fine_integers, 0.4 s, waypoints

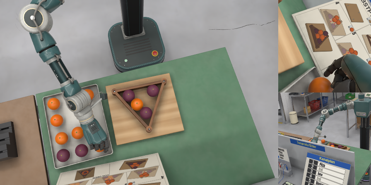R 725 -338 42, 41 -17 -89, 85 43 31, 40, tips 15 10 124, 15 84 126, 6 44 74, -10 41 66, -21 39 60. Base. Camera 813 -194 1100, -24 6 -97, 25 97 0
72545,-33787,4156,14617,22473,1123,3950,1550,956,12430,1515,8413,12568,650,4399,7403,-960,4052,6560,-2119,3878,5963,0,0,0

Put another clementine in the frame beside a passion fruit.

72530,-33868,4121,14617,22452,1109,3030,1550,1756,12430,1515,7713,12569,651,4400,7413,-966,4110,6525,-2060,3892,5918,-3,7,0
